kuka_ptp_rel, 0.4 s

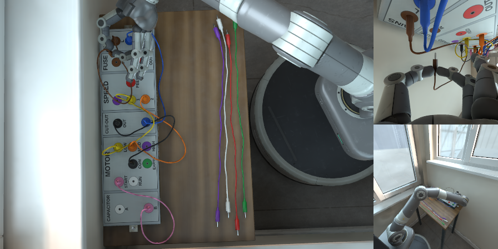R joints 31 38 -32 82 57 97 132, 663 -387 133, 81 38 -44, -39 92 6, 4, tips 0 -16 159, 30 91 178, 0 12 161, -30 91 178. Torso joints 506. Base. Camera 614 12 1373, -4 -11 -99, -90 43 -1

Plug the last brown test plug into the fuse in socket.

PTP_REL {A1 0.02, A2 1.16, A3 0.56, A4 1.63, A5 2.14, A6 -1.55, A7 -2.12}
GRIP(0.0)
SET_index({index_x 0.0, index_y 1.0, index_z 0.0})
SET_ring({ring_x 0.0, ring_y 1.8, ring_z -1.0})
